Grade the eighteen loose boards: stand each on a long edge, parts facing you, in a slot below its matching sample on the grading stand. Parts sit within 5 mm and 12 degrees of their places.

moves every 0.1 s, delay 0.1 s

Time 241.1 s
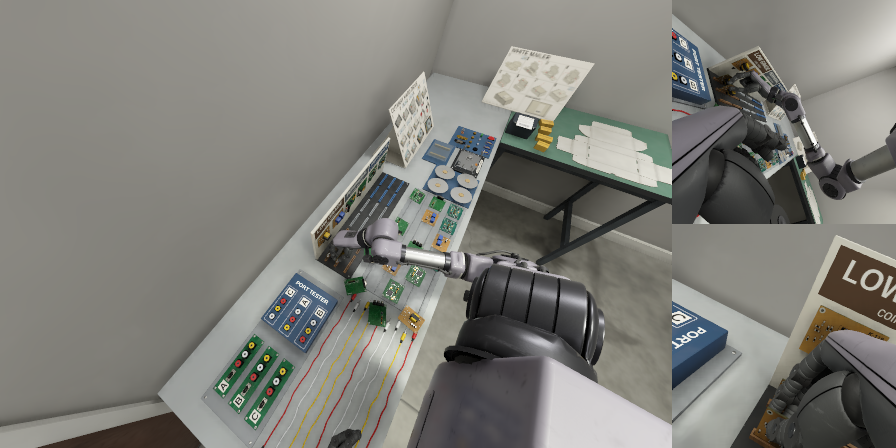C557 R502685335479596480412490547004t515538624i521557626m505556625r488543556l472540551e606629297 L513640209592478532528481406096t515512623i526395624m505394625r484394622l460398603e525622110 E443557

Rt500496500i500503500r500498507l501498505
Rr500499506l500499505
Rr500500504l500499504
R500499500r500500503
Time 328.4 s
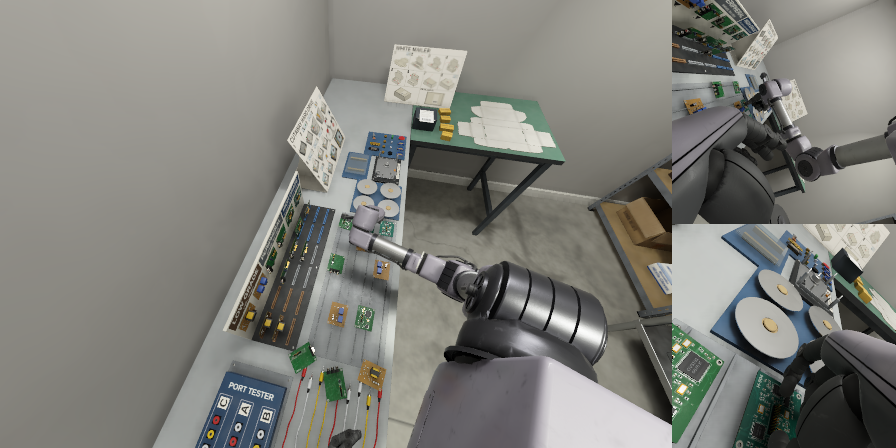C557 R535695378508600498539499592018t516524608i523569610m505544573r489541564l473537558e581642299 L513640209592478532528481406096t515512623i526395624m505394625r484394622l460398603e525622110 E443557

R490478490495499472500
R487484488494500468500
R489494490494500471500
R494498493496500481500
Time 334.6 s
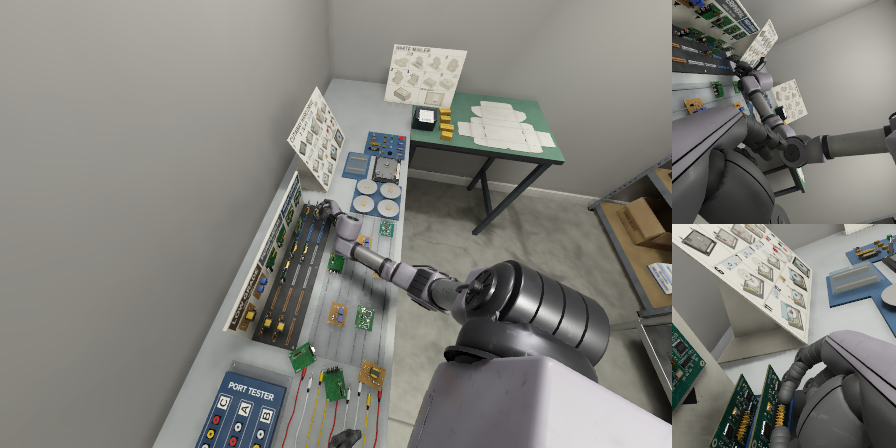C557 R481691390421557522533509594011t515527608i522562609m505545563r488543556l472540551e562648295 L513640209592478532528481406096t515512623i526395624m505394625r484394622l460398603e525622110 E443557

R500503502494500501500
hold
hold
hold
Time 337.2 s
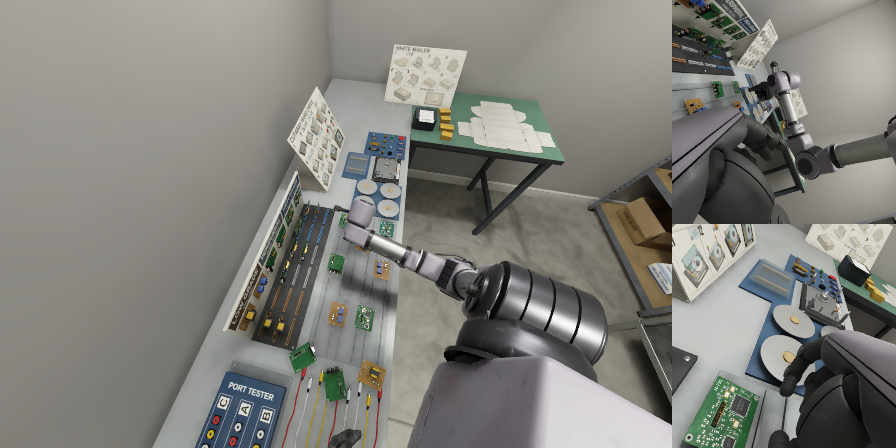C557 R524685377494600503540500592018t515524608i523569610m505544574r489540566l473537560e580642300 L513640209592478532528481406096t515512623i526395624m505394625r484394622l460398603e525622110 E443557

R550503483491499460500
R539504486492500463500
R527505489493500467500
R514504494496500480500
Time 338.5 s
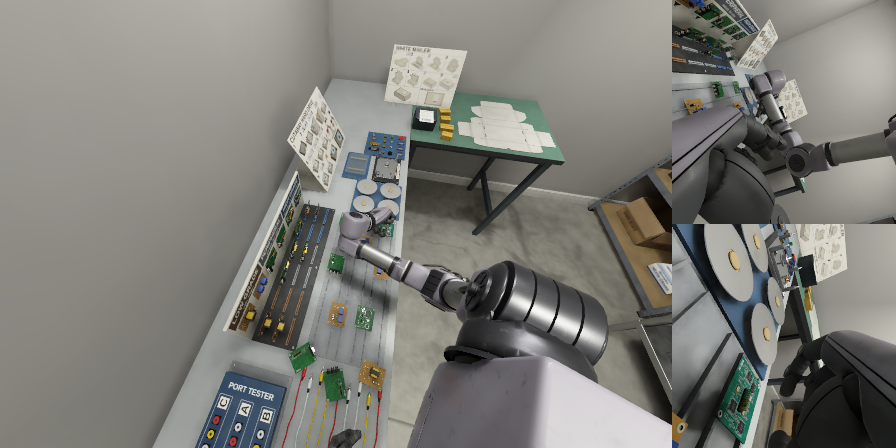C557 R551686367563576488534487593018t515524608i523569610m505544574r489540566l473537560e571647294 L513640209592478532528481406096t515512623i526395624m505394625r484394622l460398603e525622110 E443557

hold
hold
hold
R504509507t500499500i500501500
R507518514
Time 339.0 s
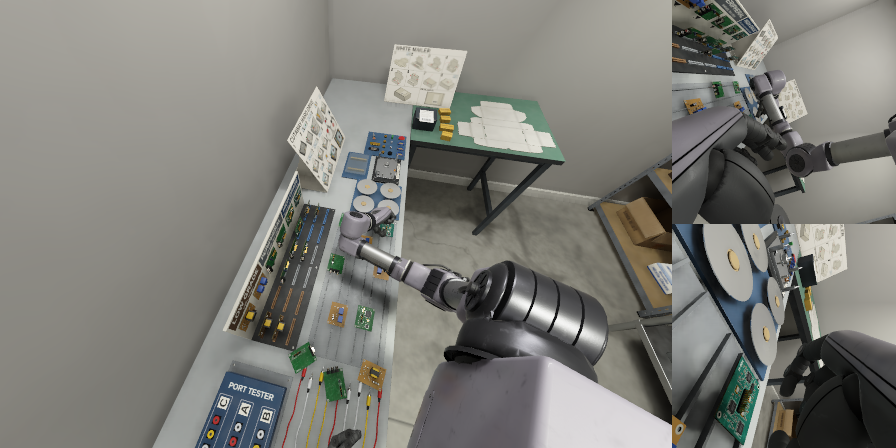C557 R551686368563576488534487593018t515524608i523569610m505544574r489540566l473537560e571646294 L513640209592478532528481406096t515512623i526395624m505394625r484394622l460398603e525622110 E443557

R506519513i500501500
R503517507
R502515502
R501511500
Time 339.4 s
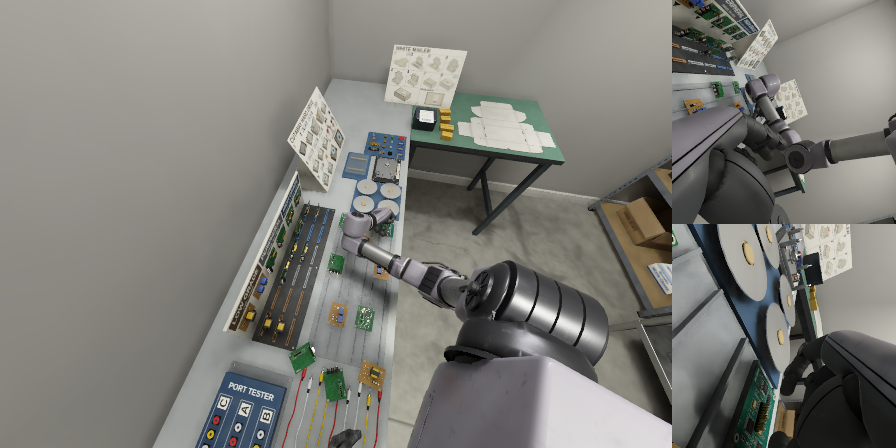C557 R554693372563576487534487593019t515523608i523570610m505544574r489540566l473537560e569646296 L513640209592478532528481406096t515512623i526395624m505394625r484394622l460398603e525622110 E443557

R500505500
hold
hold
hold
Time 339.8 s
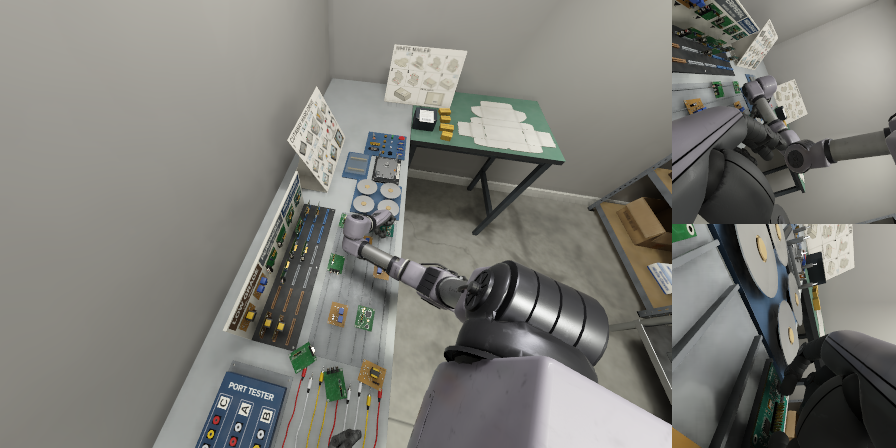C557 R554696372563576488534487593019t515523608i523570610m505544574r489540566l473537560e568646296 L513640209592478532528481406096t515512623i526395624m505394625r484394622l460398603e525622110 E443557

Rt500503500i500497500
Rt500505500i499495500
hold
Ri499495500
Ri499495500
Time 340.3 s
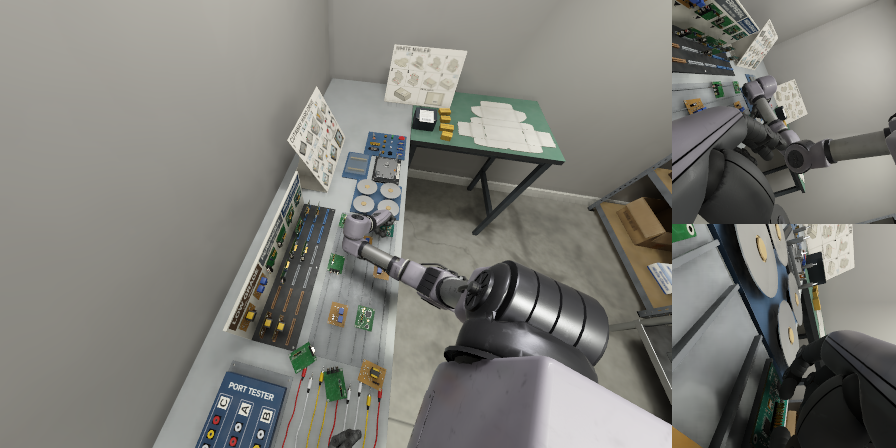C557 R554696372563576488534487593012t515527608i523565610m505544574r489540566l473537560e569646296 L513640209592478532528481406096t515512623i526395624m505394625r484394622l460398603e525622110 E443557

Rt500501500i499495500
Rt500502500i500501500
Rt501501499i500498498
Rt501505498i500494497m500500498r500500498l500500498
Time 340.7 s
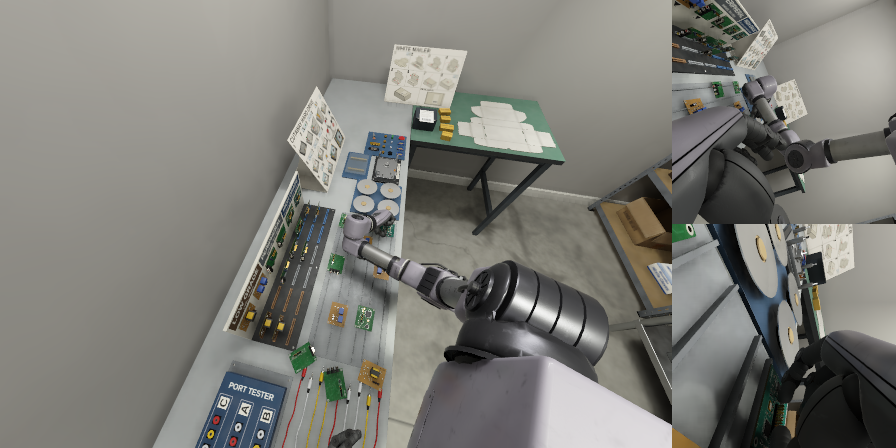C557 R554696372563576488534487593010t515528608i522563610m505544574r489540566l473537560e569646296 L513640209592478532528481406096t515512623i526395624m505394625r484394622l460398603e525622110 E443557

Rt501508497i499490495m500500497r500500497
Rt501509497m500500497r500500497l500500497
Rt501511496i499489495m500500497r500500497
Rm500500497r500500497l500500498
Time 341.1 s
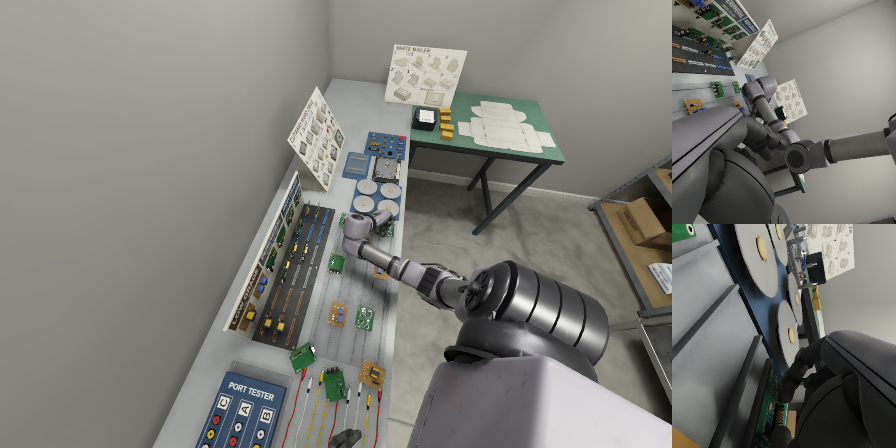C557 R554696372563576488534487593010t515528608i522562609m505544571r489540563l473537557e569646296 L513640209592478532528481406096t515512623i526395624m505394625r484394622l460398603e525622110 E443557

Rm500500497r500500497l500500498
Rt502511496m500500497r500500497l500500498
R500498500
R499494500m500500497r500501497l500501498
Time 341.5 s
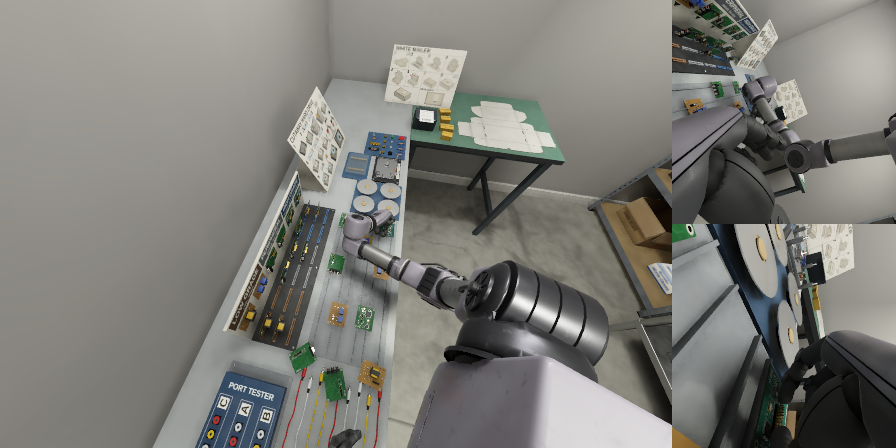C557 R554696372563576488534487593010t515528609i522562610m505544567r489540559l473537554e569646296 L513640209592478532528481406096t515512623i526395624m505394625r484394622l460398603e525622110 E443557

R495487501501500505500
R488481503504500514500
R477478506507499523500m500501498r500502499l500501498
R463478510508498531500
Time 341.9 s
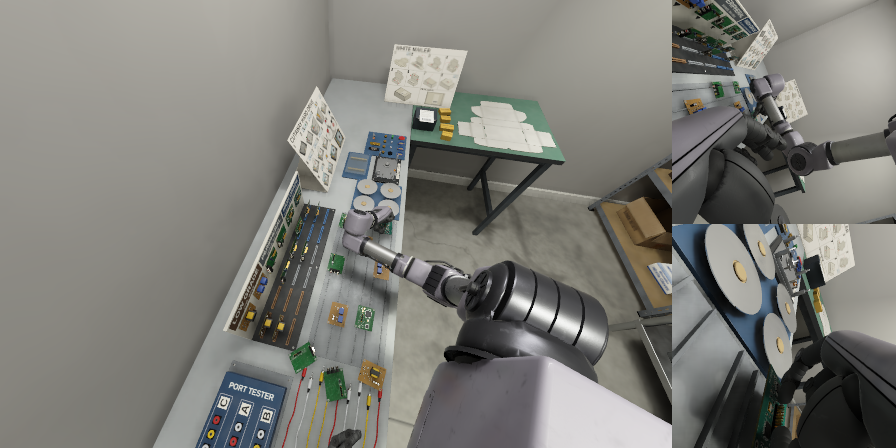C557 R550690373552585492536488593010t515528609i522562610m505544564r488541556l473538553e572645297 L513640209592478532528481406096t515512623i526395624m505394625r484394622l460398603e525622110 E443557

R453481511509498536500
R450485512510499536500
R450489512510499536500
R449492512509498536500
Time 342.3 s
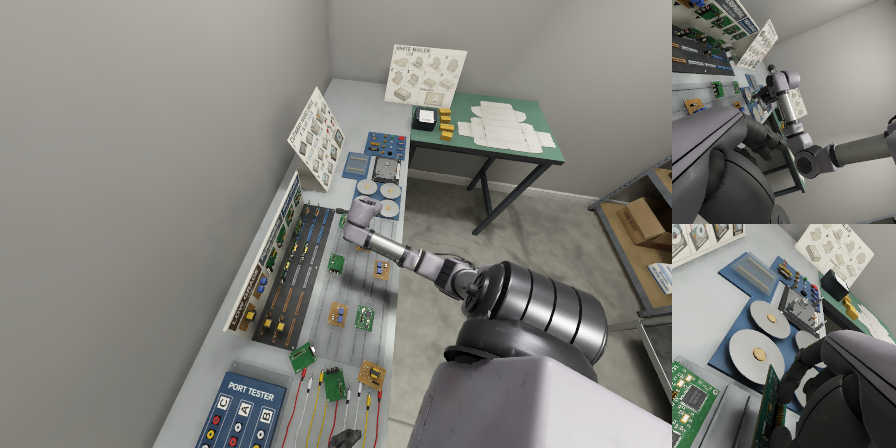C557 R527683379502600506538494592011t515528609i522562610m505545563r488543556l472539551e580642300 L513640209592478532528481406096t515512623i526395624m505394625r484394622l460398603e525622110 E443557

R450496512510498537500
R450499512510499538500
R456502511510499538500
R467505509510499534500
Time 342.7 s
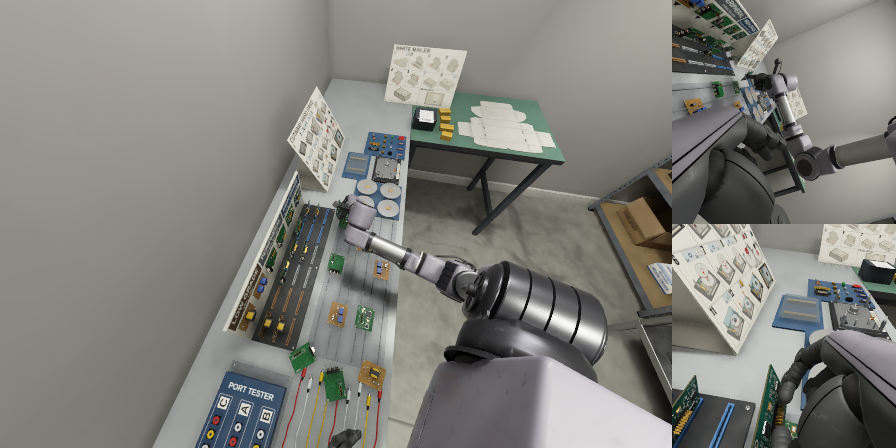C557 R503681385450584519538502593011t515528609i522562610m505545563r488543556l472539551e581642299 L513640209592478532528481406096t515512623i526395624m505394625r484394622l460398603e525622110 E443557

R480506505507498525500
R492504501503499511500
hold
R500501500501500501500
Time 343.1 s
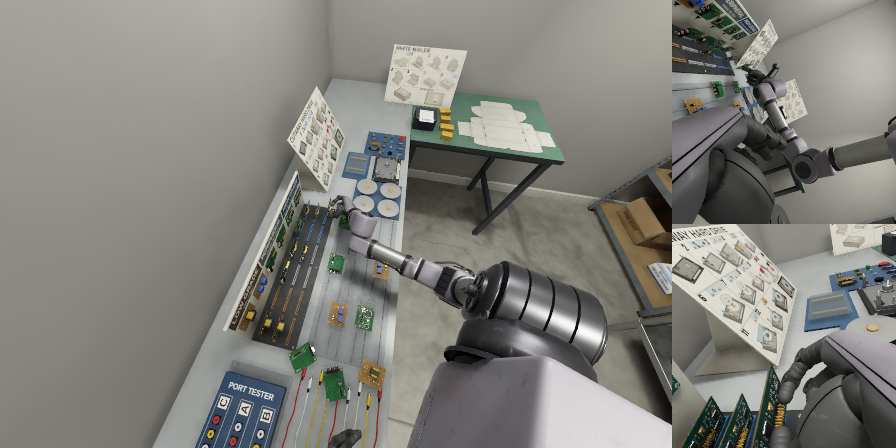C557 R495682387427564524535505593011t515528609i522562610m505545563r488543556l472539551e579644295 L513640209592478532528481406096t515512623i526395624m505394625r484394622l460398603e525622110 E443557

hold
hold
R494509503498500500500
R488517504496501501500
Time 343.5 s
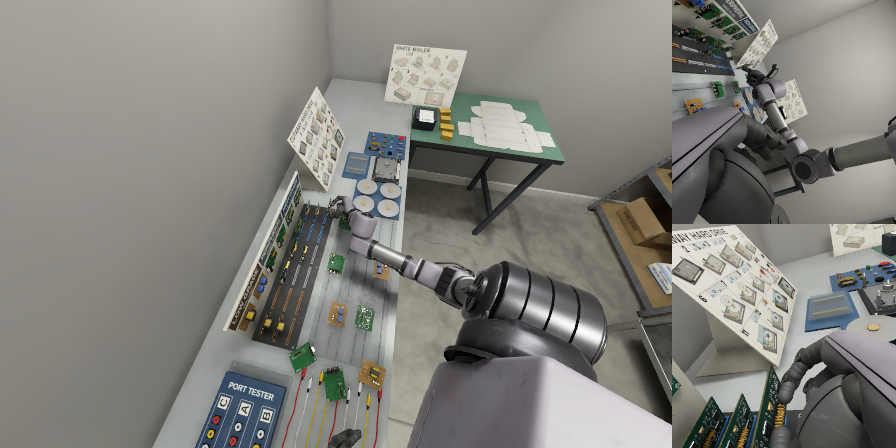C557 R494683387427564524535505593011t515528609i522562610m505545563r488543556l472539551e578645295 L513640209592478532528481406096t515512623i526395624m505394625r484394622l460398603e525622110 E443557

R490517503
R496514501
R500511498
R500508497
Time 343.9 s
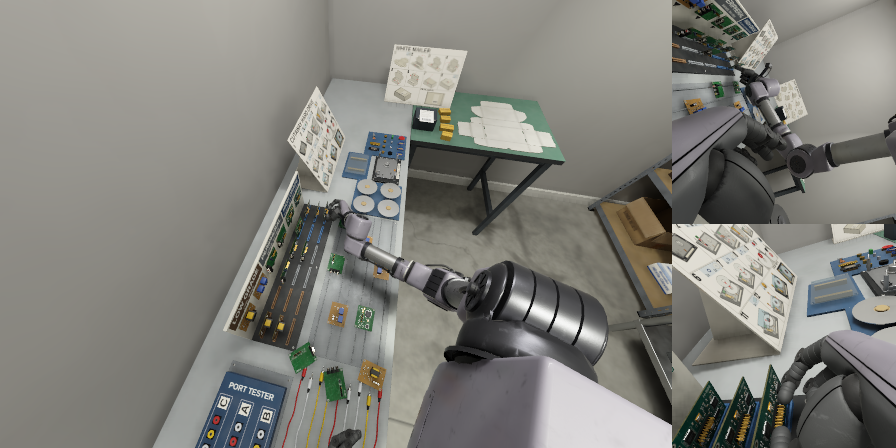C557 R491689388427564523536508593011t515528609i522562610m505545563r488543556l472539551e572646294 L513640209592478532528481406096t515512623i526395624m505394625r484394622l460398603e525622110 E443557

R500507500496500501500
R500505503492500501500
R500502502494500501500
R500501500
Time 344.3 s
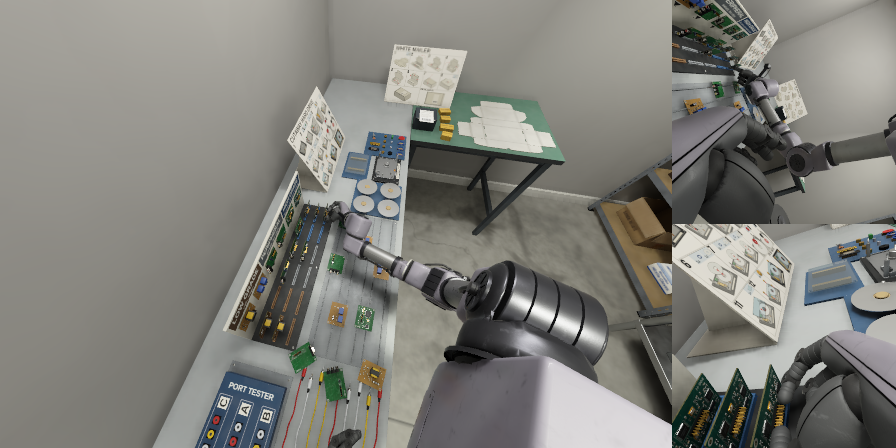C557 R491692388426564518536515592011t515528609i522562610m505545563r488543556l472539551e571646295 L513640209592478532528481406096t515512623i526395624m505394625r484394622l460398603e525622110 E443557

hold
hold
Rt502508497i499492496l500501500
Rt501503499i500497499
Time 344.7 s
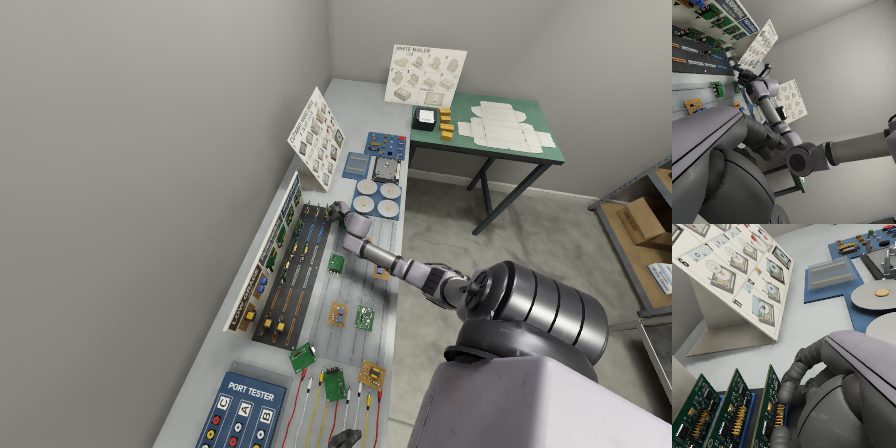C557 R491692388425564518536516592011t515527609i522562610m505545563r488543556l472540551e572646295 L513640209592478532528481406096t515512623i526395624m505394625r484394622l460398603e525622110 E443557

Rt500499500i500501500l500499500
Rl500499500
Rt500498500i500501500
Ri500502500
Rt500496500i500504500
Rt500496500i501507500m500499503r500499503l500499502
